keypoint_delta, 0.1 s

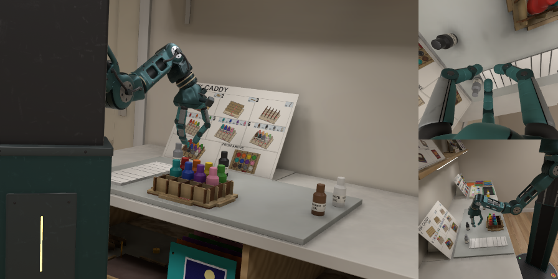R -43 278 1573, 0 100 0, -99 0 -14, 27, tips 0 -22 152, 18 11 152, -19 11 152. Base. Camera 405, 1 17 98, 100 -7 0

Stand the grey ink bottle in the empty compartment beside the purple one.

R484502552503500505495500500t500501499i500500500m500500500 B500500500
